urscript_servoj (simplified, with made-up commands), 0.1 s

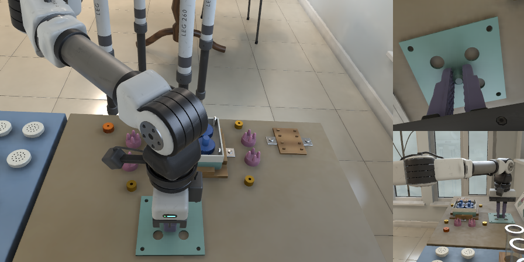R joints -3 96 -96 65 -81 87 -43, 761 376 17, -1 1 -100, -93 -36 0, 12. Torso joints 514. Base. Camera 1017 473 489, -70 -19 -69, -34 94 8
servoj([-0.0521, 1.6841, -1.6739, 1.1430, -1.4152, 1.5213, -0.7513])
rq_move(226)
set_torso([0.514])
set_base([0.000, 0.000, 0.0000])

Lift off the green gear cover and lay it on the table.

servoj([-0.0528, 1.6829, -1.6748, 1.1421, -1.4157, 1.5205, -0.7553])
rq_move(198)
